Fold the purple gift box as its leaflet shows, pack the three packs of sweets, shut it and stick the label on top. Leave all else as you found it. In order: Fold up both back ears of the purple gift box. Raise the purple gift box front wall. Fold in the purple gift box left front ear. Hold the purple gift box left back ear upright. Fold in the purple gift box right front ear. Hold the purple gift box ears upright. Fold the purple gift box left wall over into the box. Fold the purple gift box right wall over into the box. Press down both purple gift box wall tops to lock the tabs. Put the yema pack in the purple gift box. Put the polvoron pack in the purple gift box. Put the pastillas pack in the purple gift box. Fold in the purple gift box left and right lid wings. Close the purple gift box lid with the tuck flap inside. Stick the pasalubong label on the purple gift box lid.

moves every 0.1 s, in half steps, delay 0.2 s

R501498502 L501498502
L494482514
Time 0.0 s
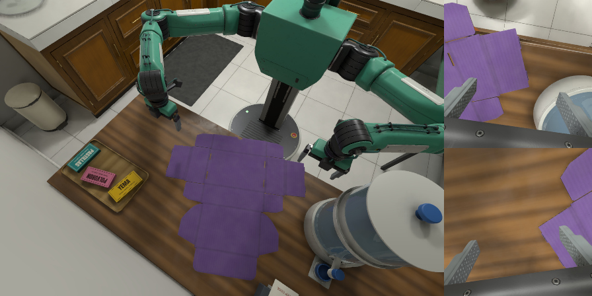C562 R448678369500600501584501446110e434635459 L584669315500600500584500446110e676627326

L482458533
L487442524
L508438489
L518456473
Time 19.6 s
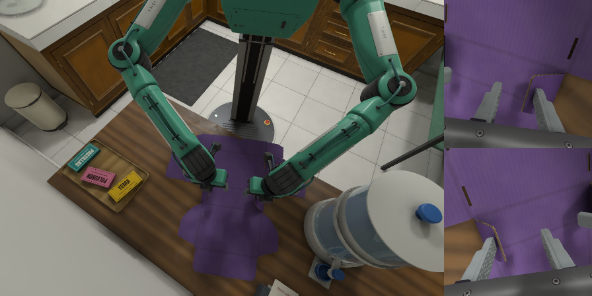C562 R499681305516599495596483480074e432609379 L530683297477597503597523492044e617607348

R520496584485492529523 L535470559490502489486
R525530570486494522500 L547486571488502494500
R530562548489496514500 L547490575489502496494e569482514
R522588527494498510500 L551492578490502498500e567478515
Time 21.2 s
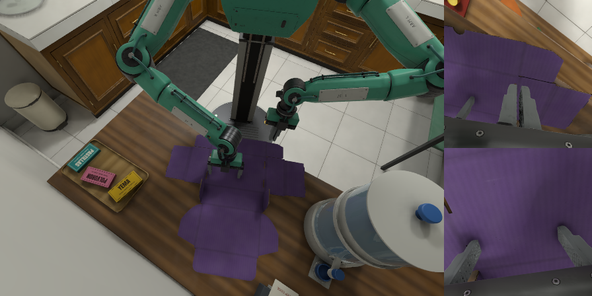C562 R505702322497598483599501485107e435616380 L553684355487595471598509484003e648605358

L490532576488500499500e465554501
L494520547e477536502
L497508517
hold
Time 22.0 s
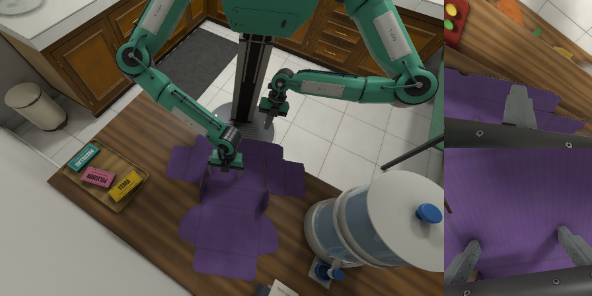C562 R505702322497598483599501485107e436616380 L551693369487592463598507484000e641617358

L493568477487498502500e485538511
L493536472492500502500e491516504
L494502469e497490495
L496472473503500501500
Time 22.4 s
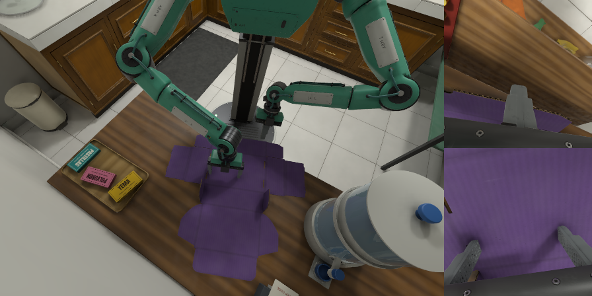C562 R505702322497598483599501485107e435616380 L549706364487588455599507485000e638624360

L496456478506500499500
L496444469508500498500
L491438458511502499500e508442480
L488442443513502498500e506438480
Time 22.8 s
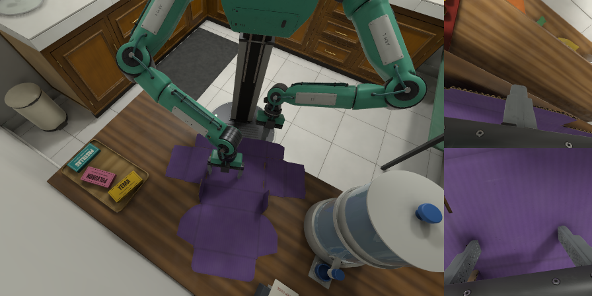C562 R505702321496598482599501484107e436616380 L549699360487590459599507485000e639618358

L487452431513500498500e502442481
L487468426513500498500
L489482426513500498500
L489498430513500498500
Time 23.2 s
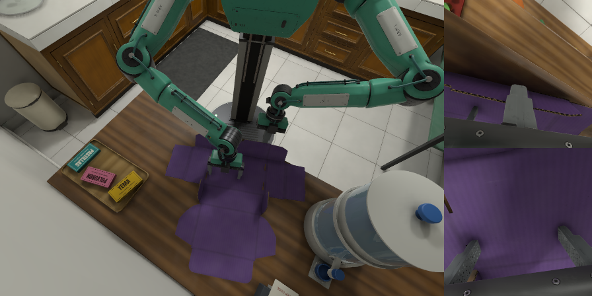C562 R505702321496598482599501484107e436616380 L546690348488594468599507485000e640607354

L489508436510500497500
L490516447506502499500e480496492
L493520457504502500500
L496516473504500500500
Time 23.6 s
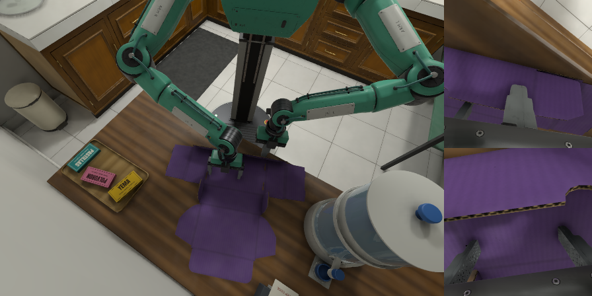C562 R505702321496598482599501484107e436616380 L544691335489596476599507484000e637605353

L501502493
L506482526
L511470559497500499500
L513474583496500500500e516496506
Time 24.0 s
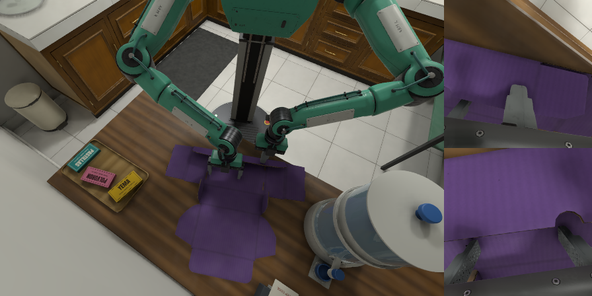C562 R505702321496598482599501484107e436616380 L544692334489597478599507485000e637604353

L514490589e514504506
L518510584496500502500
L527526569496500502500
L548534530500500504500
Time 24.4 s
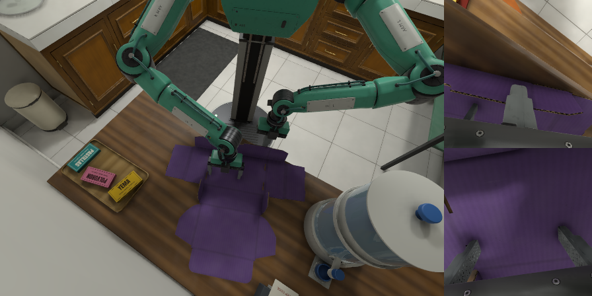C562 R505702321496598482599501484107e436616380 L548690350489596475598507484000e641606354

L568536490502500508500e570500535
L580534464502500508500
L573528454502500508500
L542518440498500505500
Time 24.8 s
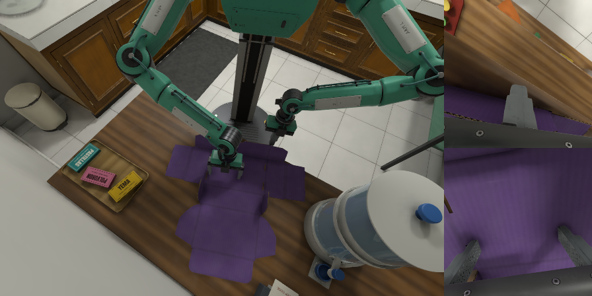C562 R505702321496598482599501484107e436616380 L560697351485596475598512484000e654607361

L511506426495498503500e501490497
L480496425494498501500e472488478
L460488430
L441484446503500501500
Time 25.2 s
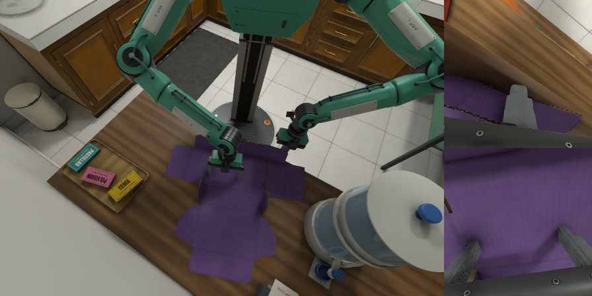C562 R505702321496598482599501484107e435616380 L564699337482595473598514485000e656605362

L427482464507502501500
L422488486512502503500
L422496509517502507500e441506475
L431504527518504509500e452512483
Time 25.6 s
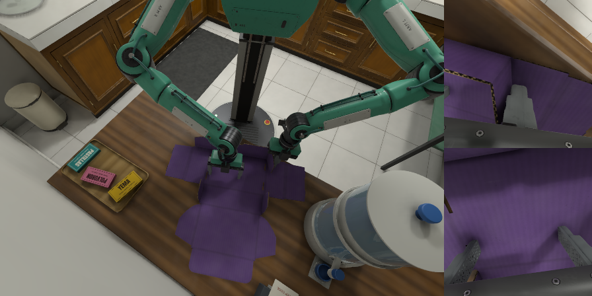C562 R505702321496598482599501484107e436616380 L551697329481596478598516485000e644605356

L442510541516504510500e467518491
L459516549515504508500e477524498
L470516548514502506500e484518499
L483510530
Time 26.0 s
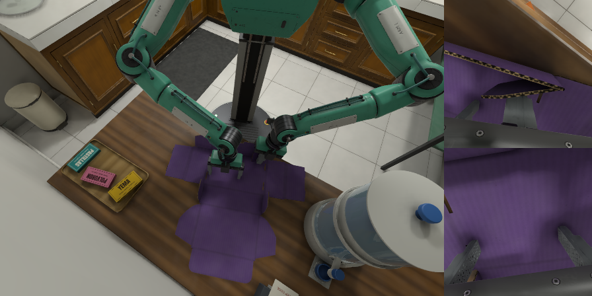C562 R505702321496598482599501484107e436616380 L539699336475596490596524485000e637608354

L498502510
L520492477
L543480446499500498500
L563474437493500495500
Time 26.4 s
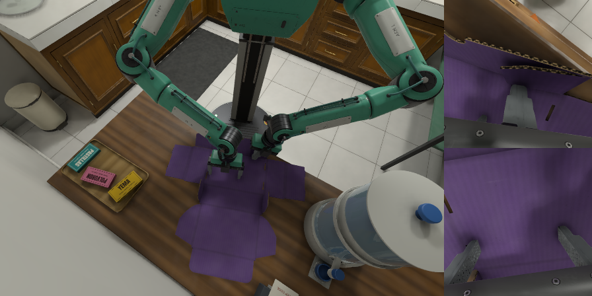C562 R505702321496598482599501484107e436616380 L538699338473596493596525485000e637608354

L570472451489498490500
L560456467489498490500e534460506
L539436479492498493500e528450502
L519418484
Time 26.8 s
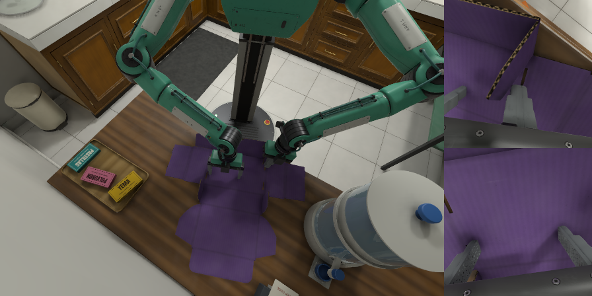C562 R505702321496598482599501484107e435616380 L551693327478597487597520485000e645602355

L506416490
L501442493
hold
L498498501
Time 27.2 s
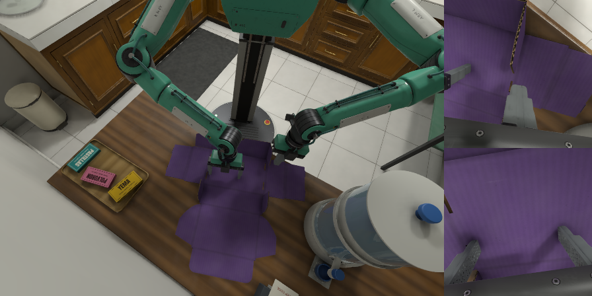C562 R505702321496598482599501484107e436616380 L554677324480597485597518485000e649593356

hold
hold
hold
L499500503
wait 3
L490494474514504491520
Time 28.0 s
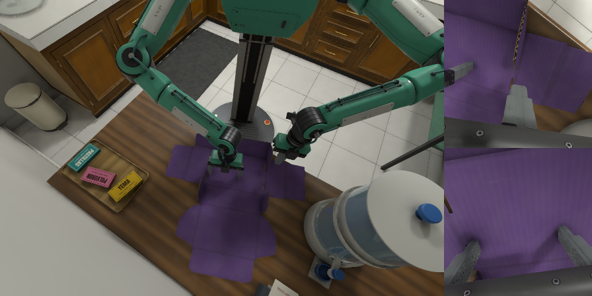C562 R505702321496598482599501484107e435616380 L554677324480597486597518485000e649593356

R498514505 L481488447528508484539
R497514504 L473484431534510484500
L475490430532508484523
L473496420527506483500e380510467
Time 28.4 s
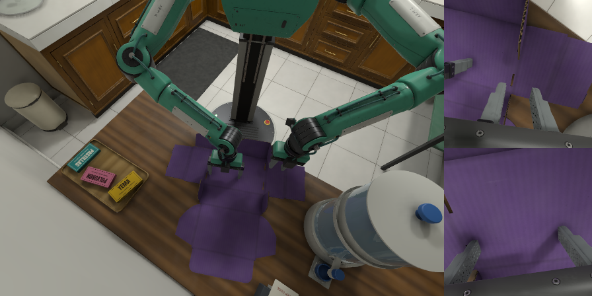C562 R505702321496598483599501484107e436616380 L550676315488599502598512483039e638592351

R496514502 L471504412522504481509e363514473
L475514419518502482500e361526482
L481526433515500486500e369538496
R496514500 L487534444513500489500e367546504
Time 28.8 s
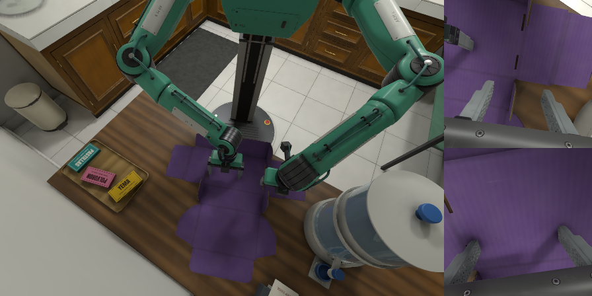C562 R505702321497598483599501485107e436616380 L545676299500598520598504481066e613595346

L492546464510500493500e383548516
R497514499 L498558481505500496500
R496514497 L501564493501500497500
L504554498
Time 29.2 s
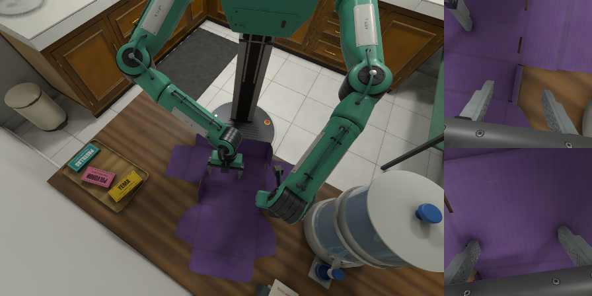C562 R505702321497599483599501485107e436616380 L542685290505596529598501481066e590604348

L503534501
hold
hold
L504498503499500498493
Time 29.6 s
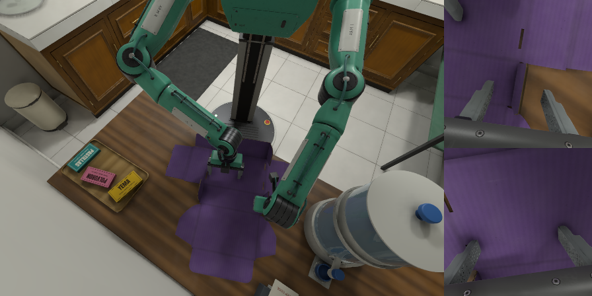C562 R505702321497599484599501485107e436616380 L542693290505596529598500481066e583610351

hold
L503500501500500500493
hold
L502500504500500500493
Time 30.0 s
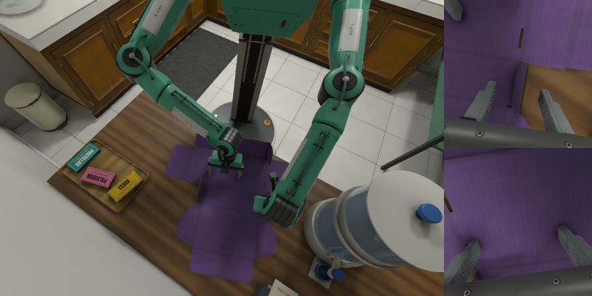C562 R505702321497599484599501485107e436616380 L542693290506596529598500481052e583610351

L500498504
L502498504500500500493
hold
L501498502500500500493
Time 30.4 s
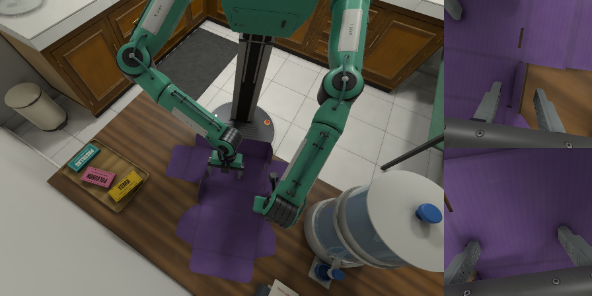C562 R505702321497599484599501485107e436616380 L542693290506596529598500481038e583610351

L501498502
L502500504500500500493
hold
L502500504500500500493
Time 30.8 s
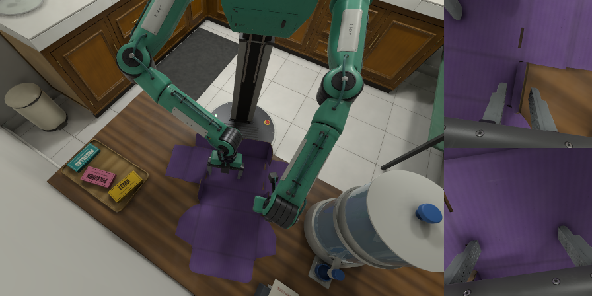C562 R505702321497599484599501485107e436616380 L542693290506596529598500481024e583610351

hold
L501498502500500500493
hold
L502498504500500500497
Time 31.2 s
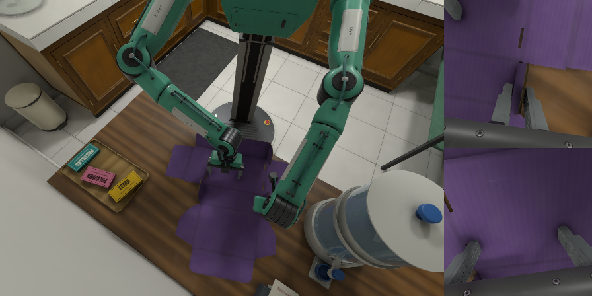C562 R505702321497599484599501485107e436616380 L542693290506596529598500481009e583610351

hold
L504500503500500500497
hold
L505498502497500499500
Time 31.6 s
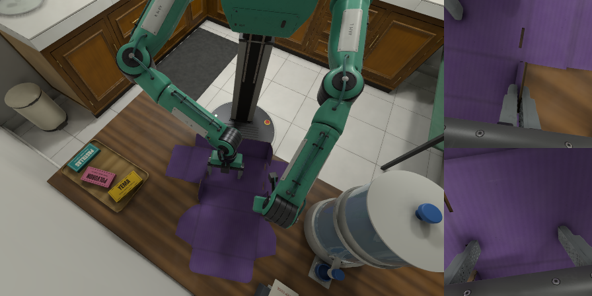C562 R505702321497599484599501485107e436616380 L542693290505596529598500481003e583610351

L508494507489500501500
L510490515483500502500
L510488522479500503500
L511486528478502504500
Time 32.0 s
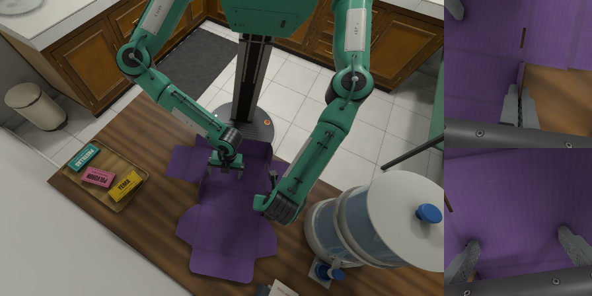C562 R505702321497599484599501486108e436616380 L542692291504598521598500482002e595607348

L509484538471502505500e590458493
L510486544467502505500e582456496
L508492549467502505500e570462502
L506498550467504505500
